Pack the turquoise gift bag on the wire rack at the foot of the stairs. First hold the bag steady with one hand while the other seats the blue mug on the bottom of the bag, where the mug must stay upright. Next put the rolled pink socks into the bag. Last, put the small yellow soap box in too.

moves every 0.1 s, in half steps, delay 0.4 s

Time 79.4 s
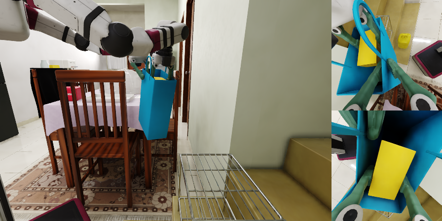C516 R492521418487597518592505538059e466484361 L475512430533581451411508455002e397470450

hold
L500496498495500497500
L500496498491500495500
L501498496487500492500
L501498496482498491500
L501498496485498492500
L502498498491498495500
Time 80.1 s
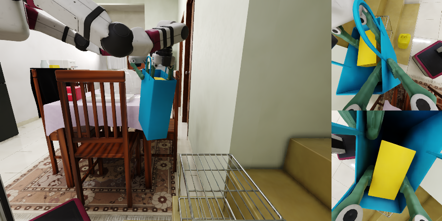C516 R493521418487597518592505538059e466483361 L475513430533580450411508455002e397471450

L500496500
hold
hold
hold
hold
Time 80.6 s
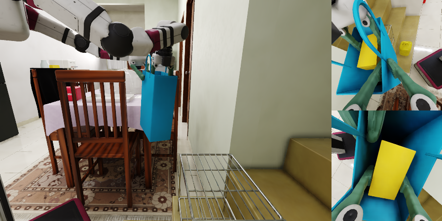C516 R493521418487597518592505538059e466483361 L475513429537572441412507453002e396472451

hold
L498494498
hold
hold
L498496500
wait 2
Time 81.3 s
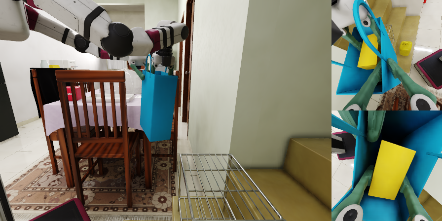C516 R493521418487597518592505538059e466483361 L475512429537572441412507452002e396472451

R498502498 L498496500
R498508498498498498500
R497516496495498497500
R497522496493500497500
R499528496493500497500
R499530496493500497500
R497530496493500497500
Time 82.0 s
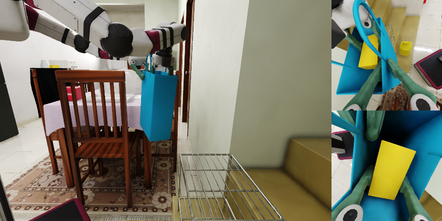C516 R493522418487598517592505539059e466484361 L475512429537572441412507452002e395473451

R497530496493500495500
R499526494493500497500
R499520494493500497500
R499512494
R499506496498500498500
